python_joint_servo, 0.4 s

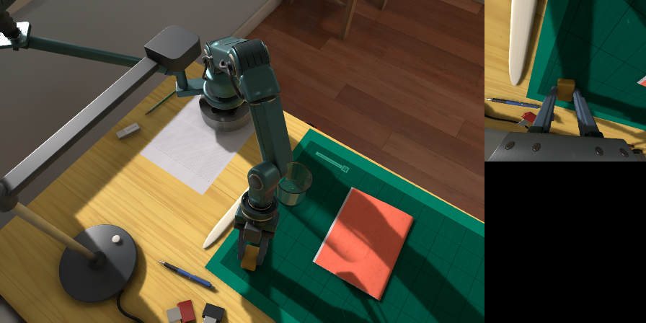R joints -12 45 93 -29 27 61, 416 -1 20, 34 -16 -93, 42 91 0, 31. Camera 611 -32 791, -49 5 -87, 15 99 -2
arm.servo_j([-0.208, 0.779, 1.631, -0.512, 0.473, 1.068])
arm.gripper.move(0.031)

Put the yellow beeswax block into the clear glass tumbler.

arm.servo_j([-0.222, 0.703, 1.610, -0.409, 0.569, 0.944])
arm.gripper.move(0.029)
